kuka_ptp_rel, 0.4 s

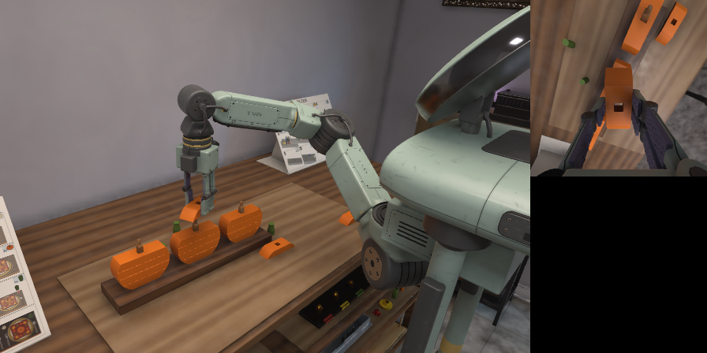R joints 30 118 -74 95 -60 102 140, 648 195 202, 0 0 -100, -92 -38 0, 37. Torso joints 588. Base. Camera -35 686 654, 63 -66 -41, -71 -71 6

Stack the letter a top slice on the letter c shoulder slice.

PTP_REL {A1 -0.30, A2 -1.89, A3 -1.74, A4 0.46, A5 -2.24, A6 -1.50, A7 17.68}
GRIP(28.4)
SET_torso({t1 1.0})
